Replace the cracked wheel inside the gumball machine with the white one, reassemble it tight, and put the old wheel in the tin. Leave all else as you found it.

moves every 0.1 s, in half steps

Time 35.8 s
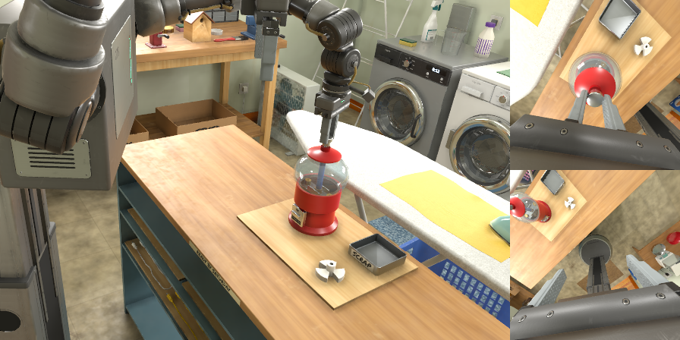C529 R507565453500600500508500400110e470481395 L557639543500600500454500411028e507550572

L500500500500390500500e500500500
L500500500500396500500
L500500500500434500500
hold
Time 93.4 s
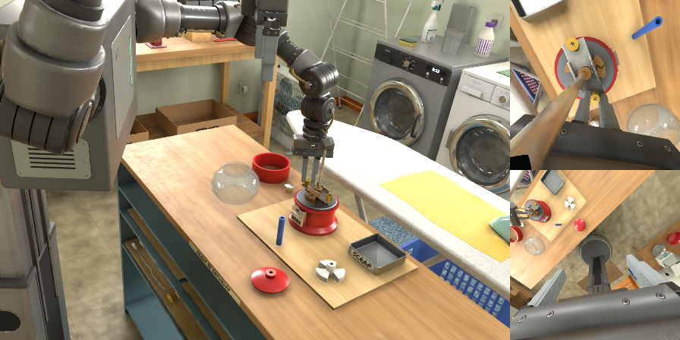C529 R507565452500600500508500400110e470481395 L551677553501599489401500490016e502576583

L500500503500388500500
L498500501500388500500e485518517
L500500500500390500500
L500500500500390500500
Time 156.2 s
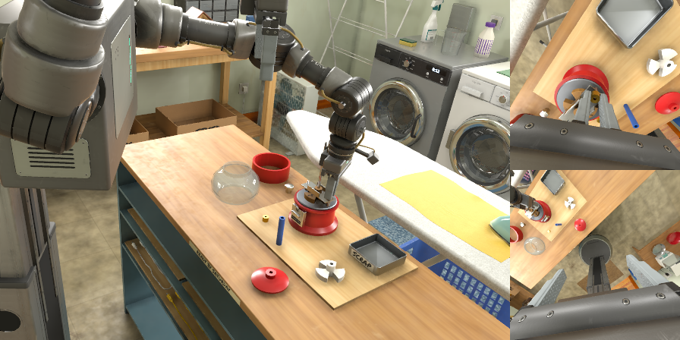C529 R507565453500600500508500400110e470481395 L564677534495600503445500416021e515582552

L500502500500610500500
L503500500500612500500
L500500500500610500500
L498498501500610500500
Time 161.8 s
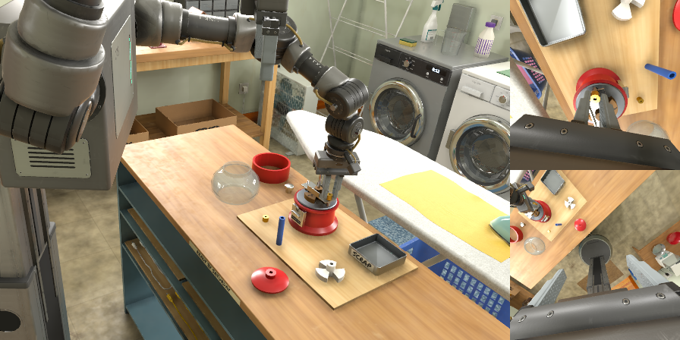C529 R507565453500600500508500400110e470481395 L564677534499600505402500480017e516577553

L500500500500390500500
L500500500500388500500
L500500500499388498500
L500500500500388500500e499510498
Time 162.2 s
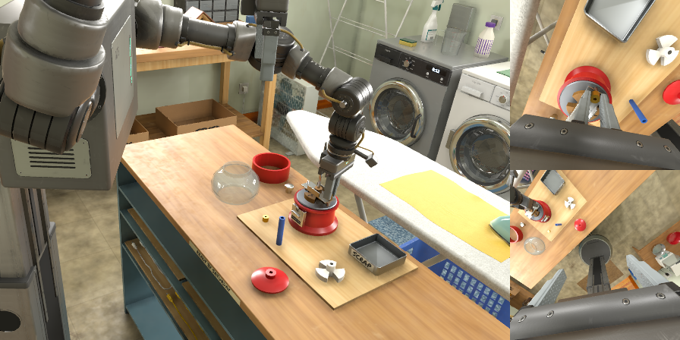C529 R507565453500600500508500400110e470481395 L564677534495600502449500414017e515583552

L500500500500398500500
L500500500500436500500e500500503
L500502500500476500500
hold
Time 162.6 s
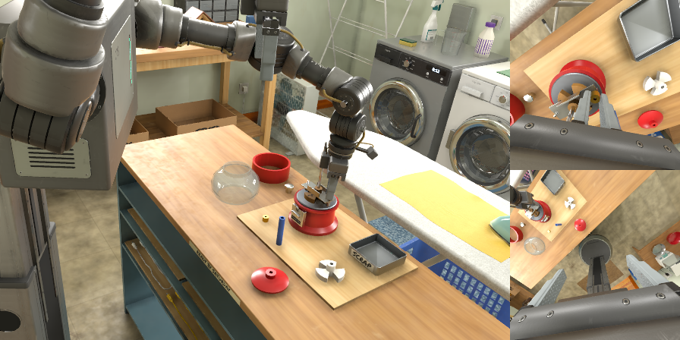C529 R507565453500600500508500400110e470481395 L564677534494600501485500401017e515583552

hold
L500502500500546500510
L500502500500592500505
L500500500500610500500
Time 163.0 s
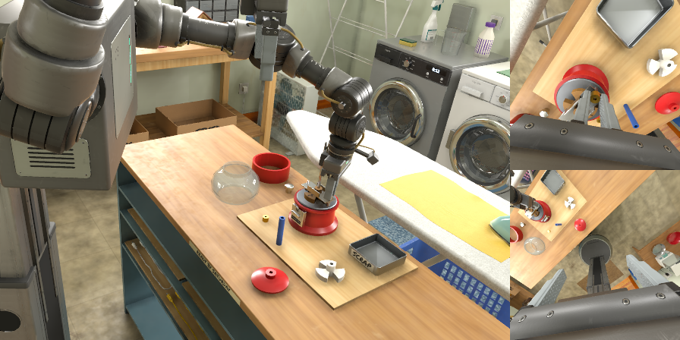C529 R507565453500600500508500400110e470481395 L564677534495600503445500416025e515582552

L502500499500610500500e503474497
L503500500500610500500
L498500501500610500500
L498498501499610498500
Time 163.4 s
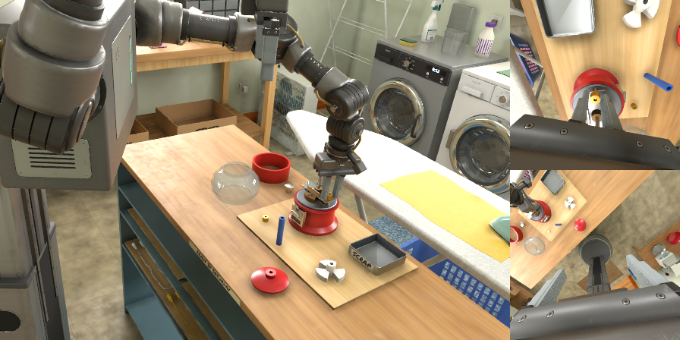C529 R507565452500600500508500400110e470481395 L564677534499600505401500483022e516577552

L500498500499596498490e495490517
L500500500500520500500
L500500500500438500500
L500500500500396500500
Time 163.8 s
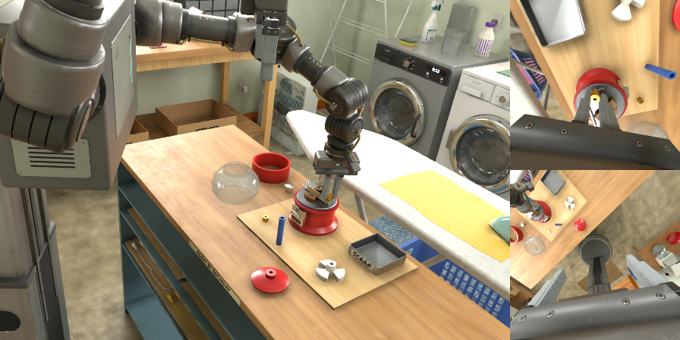C529 R507565453500600500508500400110e470481395 L564677534499600505402500480016e516577553

L500500500500388500500
L500500500500388500500
L500500500500390500500
L500502500500390500500e497512497
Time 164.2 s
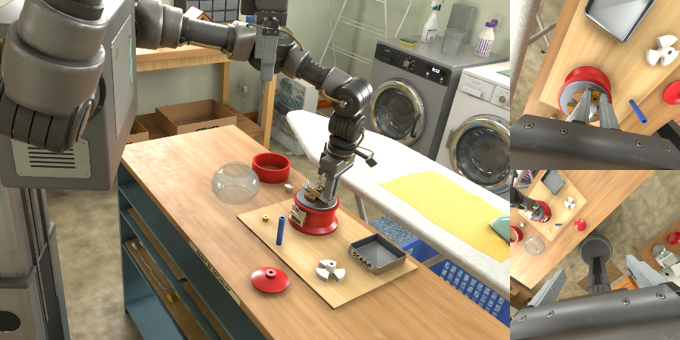C529 R507565453500600500508500400110e470481395 L564677534496600503448500414016e515583552

L500502500500406500510e502496499
L500502500500480500505
L500502500500562500500
L500500500500602500500
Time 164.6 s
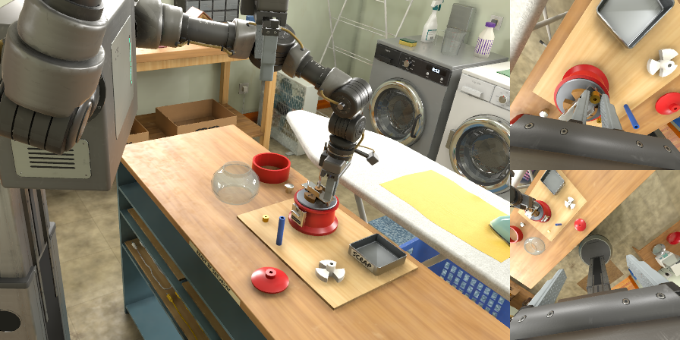C529 R507565453500600500508500400110e470481395 L564677534496600503446500416021e515582552

L500498500500610500500e506472498
L500498500500612500500
L500500500500610500500
L500500500500612500500
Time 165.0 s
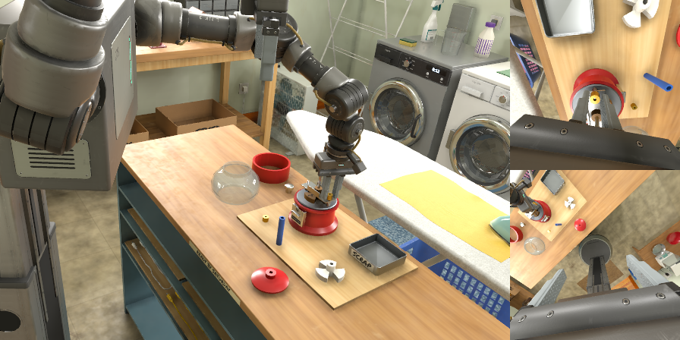C529 R507565452500600500508500400110e470481395 L564677534499600505401500483021e516576552

L500500500500596500491e496492511
L500500500500518500500
L500500500500436500500
L500500500500396500500
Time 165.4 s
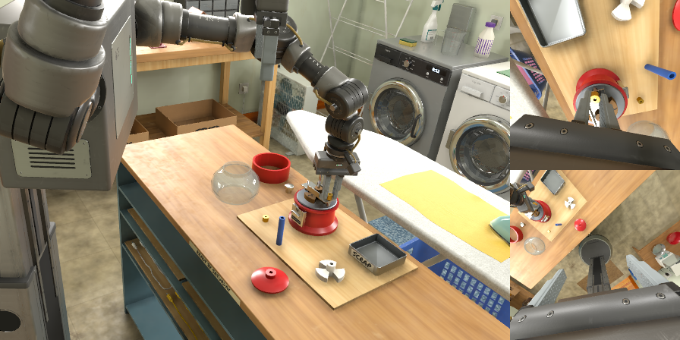C529 R507565453500600500508500400110e470481395 L564677534499600505402500480016e516577553

L500500500500388500500
L500500500500388500500
L498500501500390500500
L498500501500390500500e502510499
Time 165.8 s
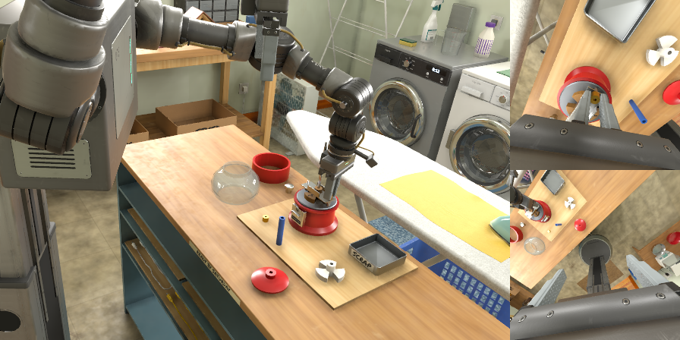C529 R507565453500600500508500400110e470481395 L564677534495600502448500414016e515583552

L500500500500406500510
L500500500500482500505
L500500500500562500500e500480497
L500498500500602500500
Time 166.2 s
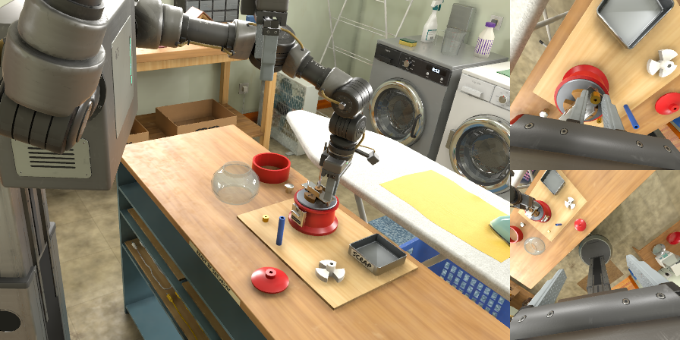C529 R507565453500600500508500400110e470481395 L564677534495600503445500416021e515582552

L499500498500610500500
L499500498500610500500
L500500500500612500500
L501498502500610500500
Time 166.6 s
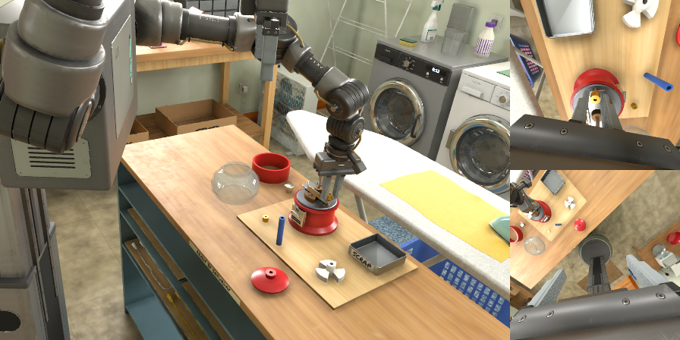C529 R507565453500600500508500400110e470481395 L564677534499600505401499483021e516577552

L498500501500594500491e494486512
L500500500499520498500
L500500500500436500500
L500500500500396500500
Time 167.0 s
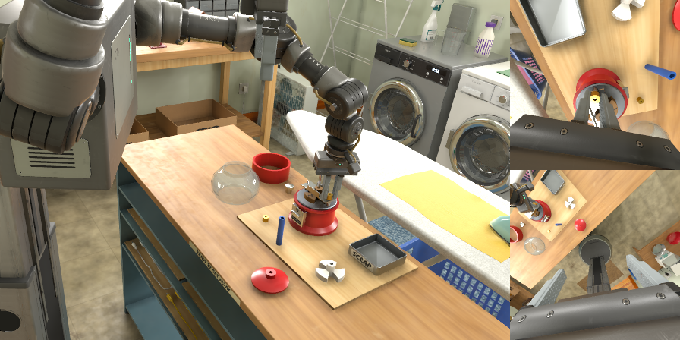C529 R507565453500600500508500400110e470481395 L564677534499600505402500480017e516577553

L500500500500388500500
L500500500500390500500
L500500500500390500500
L500500500500390500500e499510498
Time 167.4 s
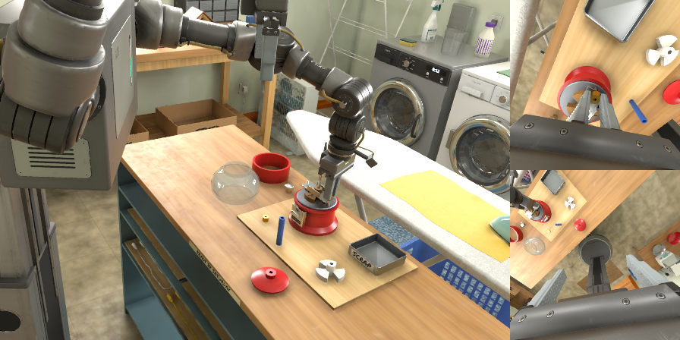C529 R507565453500600500508500400110e470481395 L564677534495600502448500414017e515583552

L500500500500396500500
L500500500500436500500e501500502
hold
hold
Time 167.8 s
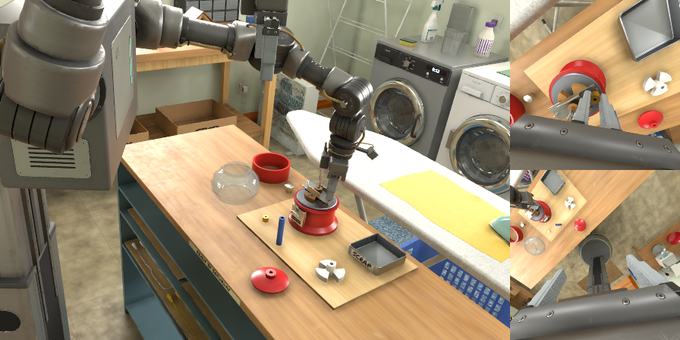C529 R507565453500600500508500400110e470481395 L564677534494600500485500401017e515583552

L500500500500500500500
hold
L500496500
L500492500
L500490500
L500490500
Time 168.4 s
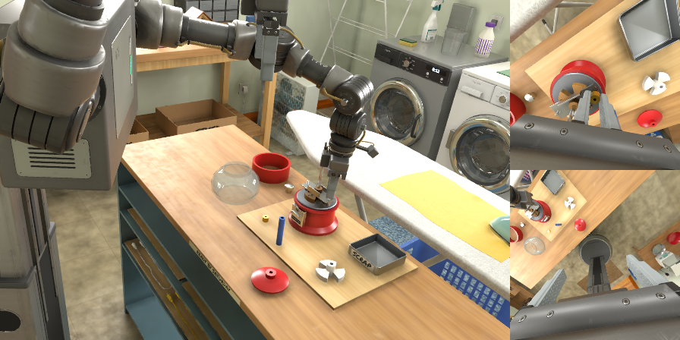C529 R507565453500600500508500400110e470481395 L564675534495600500485500401017e515583553

hold
hold
hold
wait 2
L499488498
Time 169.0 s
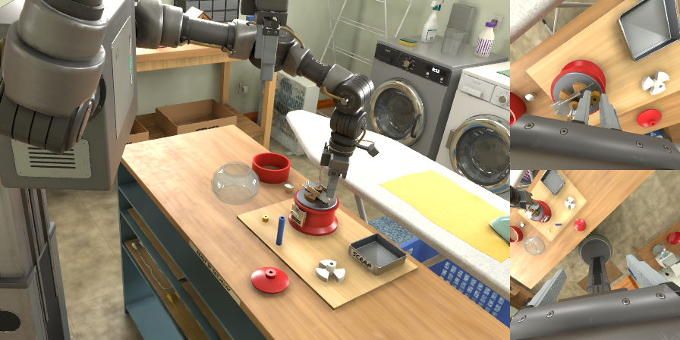C529 R507565453500600500508500400110e470481395 L564675534494600500485500401017e515582553

L500476497500502500500
L502474490500506500500
L505480481500512500500
L506488469500520500500e509484472
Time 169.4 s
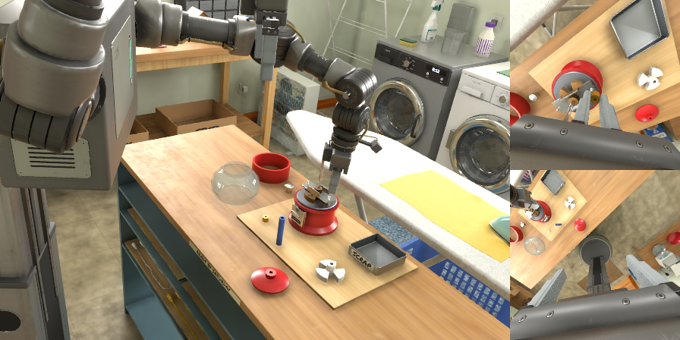C529 R507565453500600500508500400110e470481395 L565670531495600501478500402017e516579552

L507496464500524500500
L504504461502528499500
L497512461500530500500
L485522463500536500500
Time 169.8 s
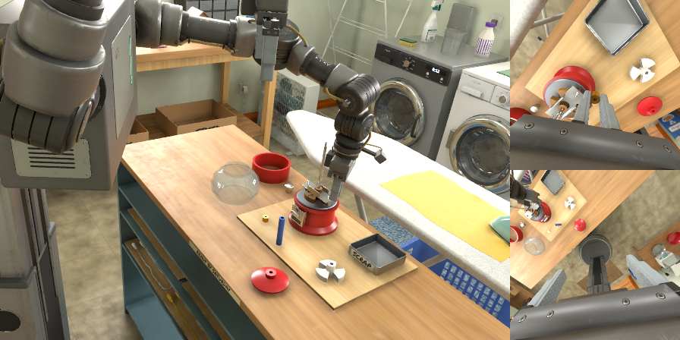C529 R507565452500600500508500400110e470481395 L565672523495600502458500409017e517578545

L476532461500544500500
L463542461500550500500
L452552457500556500500
L443560456500560500500
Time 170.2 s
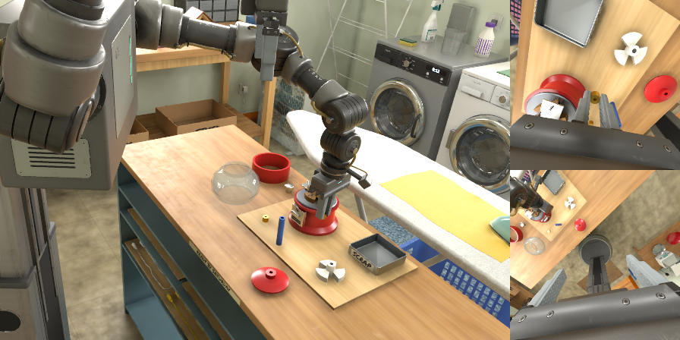C529 R507565453500600500508500400110e470481395 L556682514496600504426500433017e517582544

L442562457500562500500e497522493
L443560459498558501500e497522487
L447554463498554501500e497522484
L458544470499542498500
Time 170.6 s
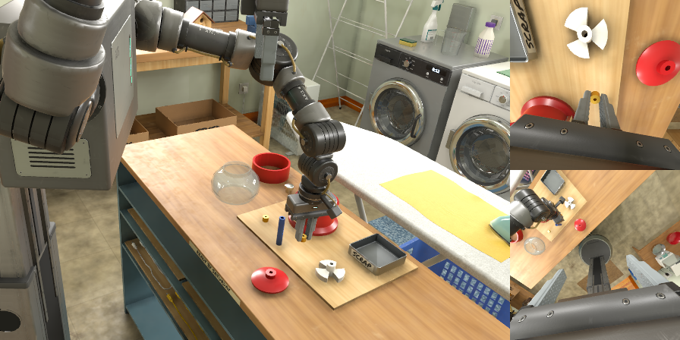C529 R507565453500600500508500400110e470481395 L544694506498600505405500469017e516587541

L467534478499532498500
L477522485500522500500
L487514490500514500500
hold
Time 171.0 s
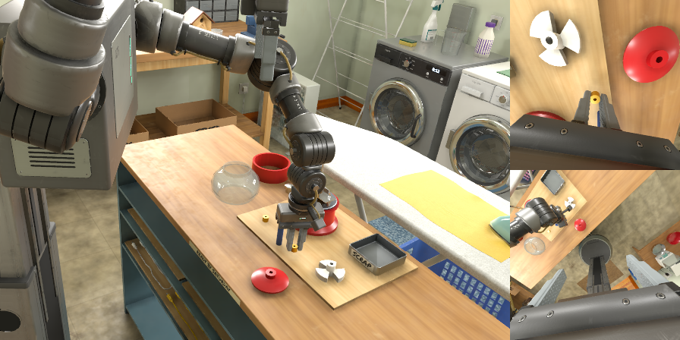C529 R507565453500600500508500400110e470481395 L540699502499600505401500483017e516590539

L497502500500502500500
hold
hold
L501502502
L501508502
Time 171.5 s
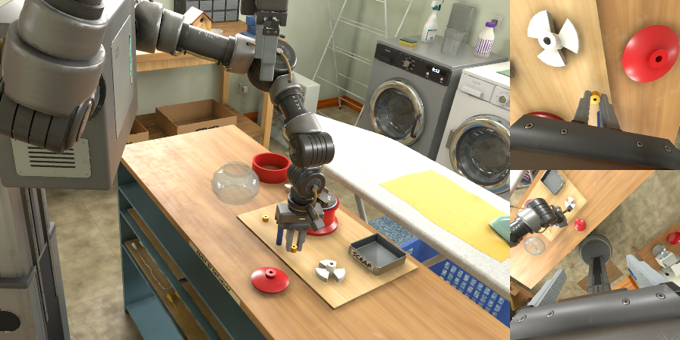C529 R507565453500600500508500400110e470481395 L540699503499600505401500484017e516590539

L500518500
L500522500
L500518500
L499512498500500500513
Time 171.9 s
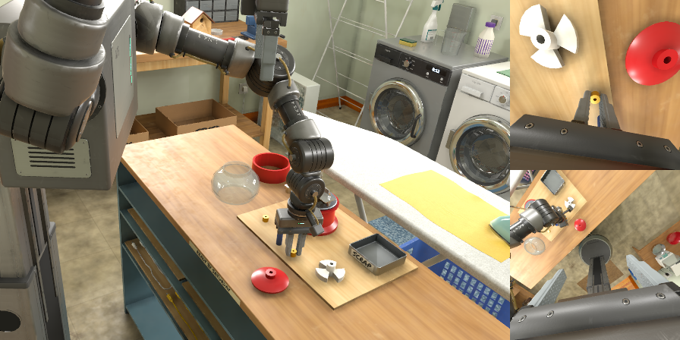C529 R507565453500600500508500400110e470481395 L540703503499600505401500484017e515594538

L500506500
hold
hold
hold
hold
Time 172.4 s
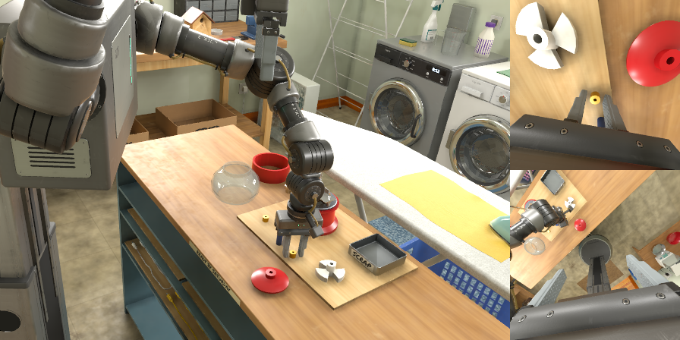C529 R507565453500600500508500400110e470481395 L540704503499600505401500484030e515594538

L502486499
L502472499502504499500
L500454500506520501500
L497444500510536502504
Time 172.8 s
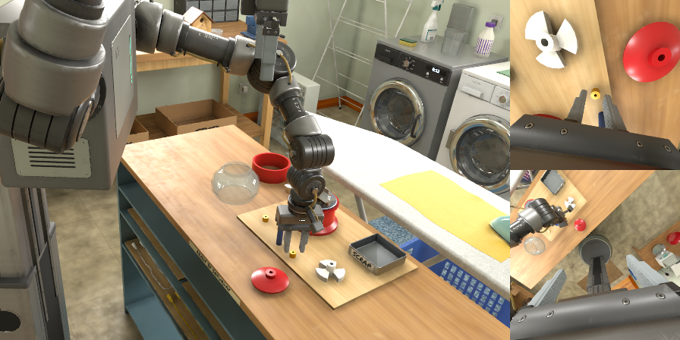C529 R507565453500600500508500400110e470481395 L540699503500600507401500490030e516590538

L499434498514550499500
L500432500517560499506e509452485
L500430500517564496500e507450489
L498434501516564495503e507446487
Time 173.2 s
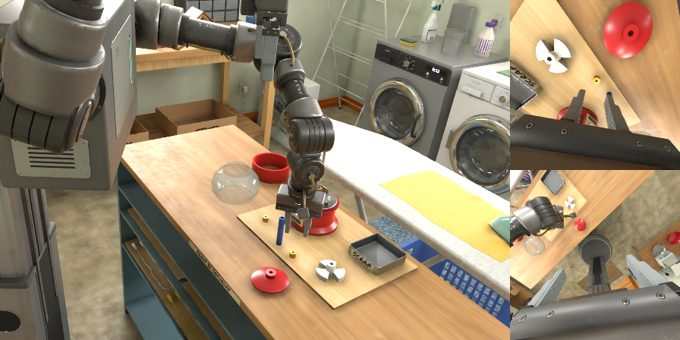C529 R507565452500600500508500400110e470481395 L540684502506598517405500531036e518578535

L498438507516564492500e506438488
L497446515516564492500
L497454525514564489500
L496466537511562488506e497466538
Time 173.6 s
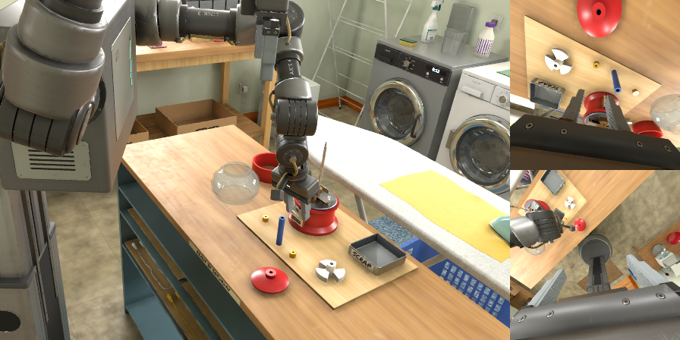C529 R507565452500600500508500400110e469482395 L540672505523595522431500572039e518566536

L495480548510564487500e492492573
L493490558509564485503e487514598
L492498566506564485500e472526628
L495498566505564483500e459526644
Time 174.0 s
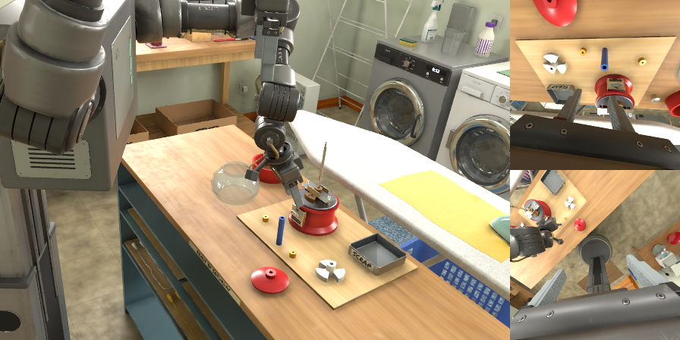C529 R507565452500600500508500400110e470481395 L538669517541590512472500596048e515567556

L499500562502560483500e440520649
L504502556500556484504
L512500552499554486500
L516500549497552487500
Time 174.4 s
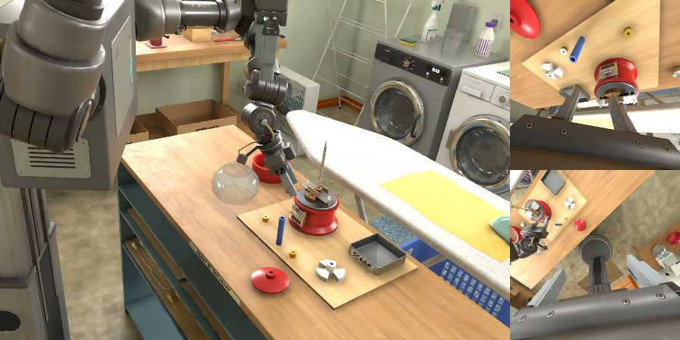C529 R507565453500600500508500400110e470481395 L539669529552585493514500599052e500571587

L523500548496554485500
L532500549492560484500e399532595
L539498551490562485500e405538577
L540498552489560486503
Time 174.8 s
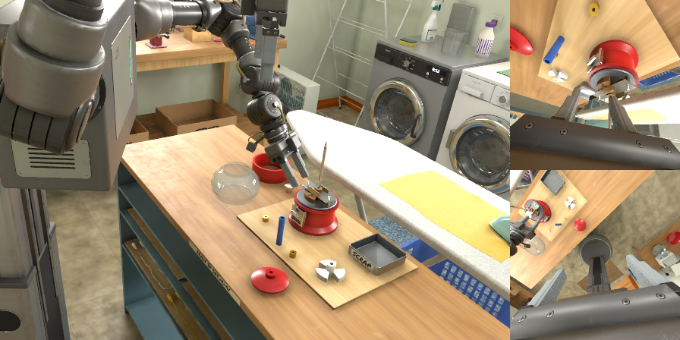C529 R507565453500600500508500400110e470481395 L545669540552579467553500585052e480578607

L536498548489556486500
L530500537491546489500
L523498528492534493500
L514498517495524497500
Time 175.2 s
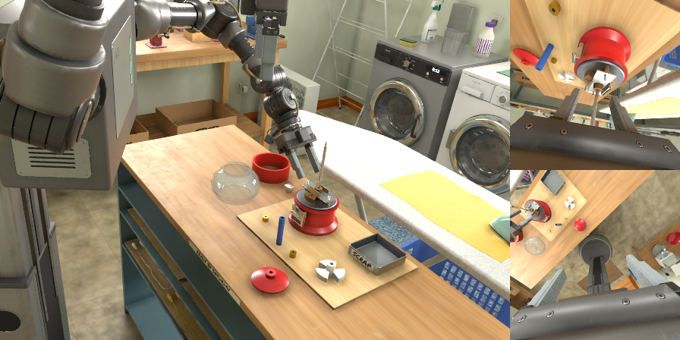C529 R507565453500600500508500400110e470481395 L552669549543572445579500562055e477579609

L509498511497514497500
L504500505499506498500
hold
hold
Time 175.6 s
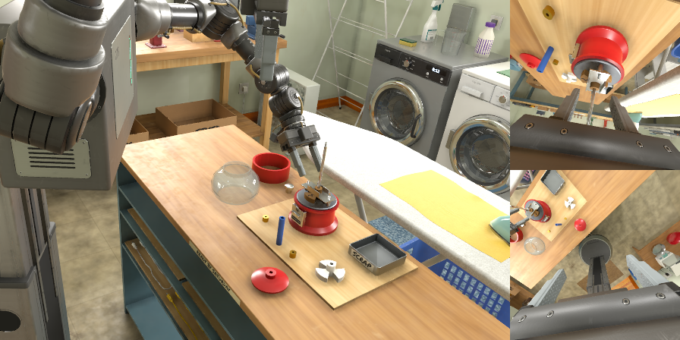C529 R507565453500600500508500400110e470481395 L553669551540571441583500556055e478580608

hold
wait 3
L500502497
L502504496
L505508493
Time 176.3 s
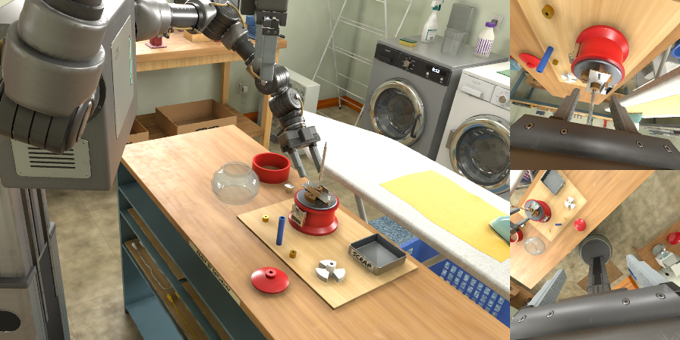C529 R507565453500600500508500400110e470481395 L553670550540571442583500556055e478580608

L507512489
L510518484
L512520483
L512522480
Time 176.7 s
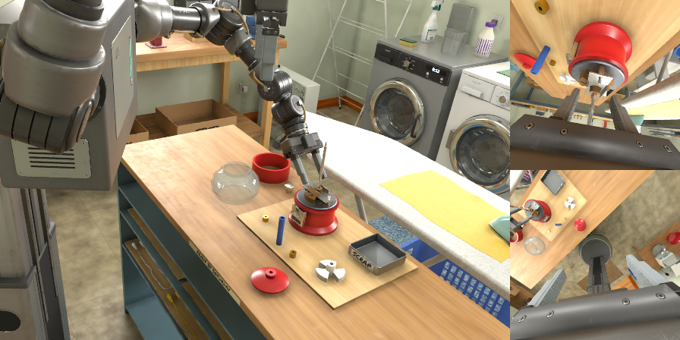C529 R507565453500600500508500400110e470481395 L555674547540571442583500556055e481583605

L512522480500502500500
L512518483
L508514488
L507508492
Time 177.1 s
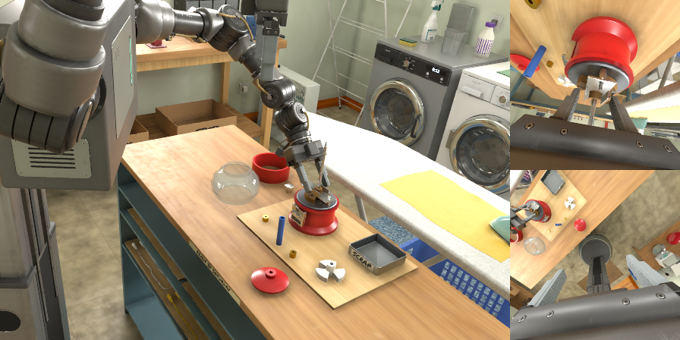C529 R507565453500600500508500400110e470481395 L558677543539571441583500556055e484586602

L503504495
hold
hold
L500500500500500500477
hold
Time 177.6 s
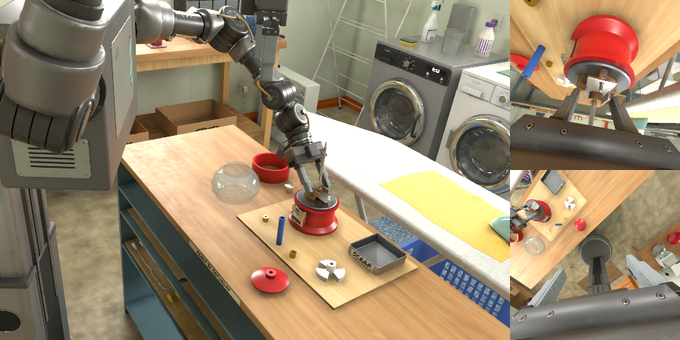C529 R507565453500600500508500400110e470481395 L558678543539571441583500556054e485586601

hold
hold
hold
hold
L500492500
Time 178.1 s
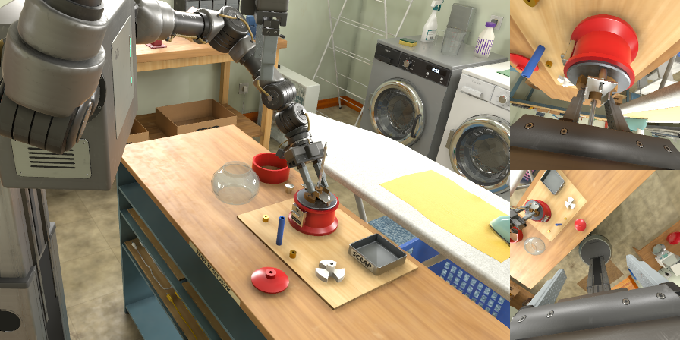C529 R507565453500600500508500400110e470481395 L558678543539571441583500556037e485586601

L500484500
L500468500
L499454498
L499436498
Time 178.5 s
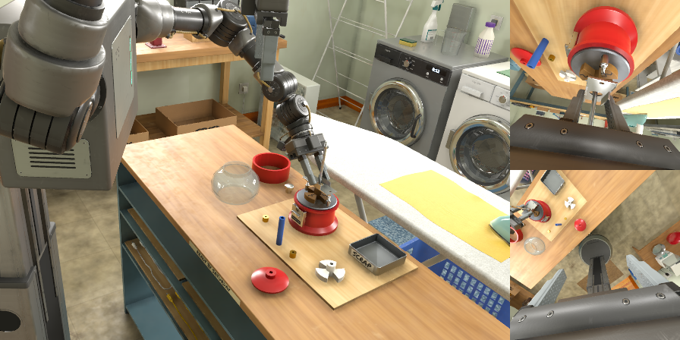C529 R507565453500600500508500400110e470481395 L558670543539571441583500556037e484583603

L499422498
L500410500e484444518
L500404500e484436515
L500400500
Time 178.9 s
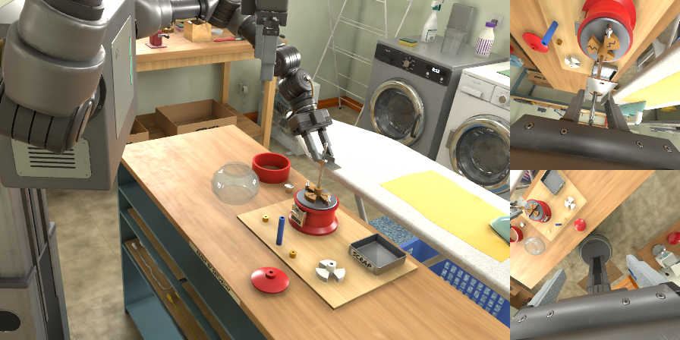C529 R507565453500600500508500400110e470481395 L558650543540571441583500556037e480571607

L497404497
L491412489500500500500
L480428475
L463450458500498500500
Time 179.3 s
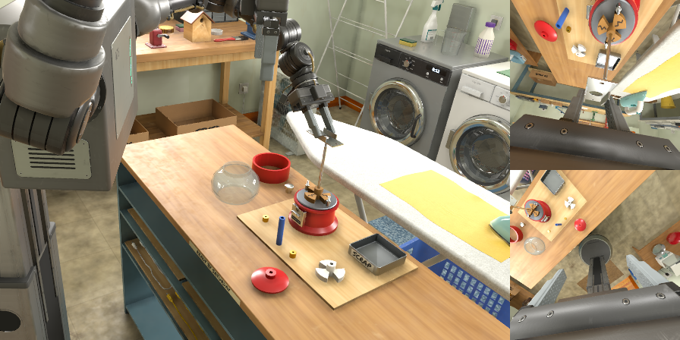C529 R507565453500600500508500400110e470481395 L555633539540571442583500556037e476561610

L448470439
L434486425500498500500
L427496420e506494495
L426506418498498501500e515498490
